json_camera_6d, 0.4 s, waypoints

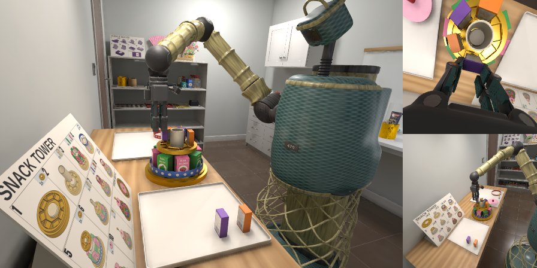R -156 -33 796, -5 96 29, 33 29 -90, 35. Camera 400, 5 -96 -29
{"arm": {"position": [-0.156, -0.033, 0.796], "rotation": [0.944, -0.051, 0.327, 0.327, 0.288, -0.900], "gripper": 0.035}}

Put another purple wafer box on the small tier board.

{"arm": {"position": [-0.157, -0.028, 0.798], "rotation": [0.943, -0.051, 0.329, 0.329, 0.287, -0.899], "gripper": 0.033}}
